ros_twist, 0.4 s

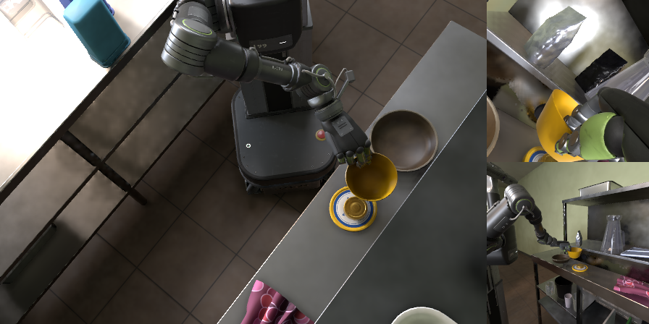R 432 167 120, 39 17 -91, 82 38 42, 0, tips 16 45 113, 25 65 113, 6 58 114, -12 48 55, -26 45 51. Camera 828 -3 1345, -33 -8 -94, 11 99 -12

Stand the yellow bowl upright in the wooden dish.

twist: {linear: {x: -0.171, y: 0.158, z: -0.009}, angular: {x: -0.01, y: 0.01, z: 0.45}}
gripper: {position: 0.000}
thumb: {thumb_x: -0.001, thumb_y: -0.002, thumb_z: 0.000}
index: {index_x: -0.001, index_y: -0.003, index_z: -0.001}
middle: {middle_x: 0.000, middle_y: 0.000, middle_z: 0.000}
ring: {ring_x: 0.000, ring_y: 0.000, ring_z: 0.000}
little: {little_x: 0.000, little_y: 0.000, little_z: 0.000}
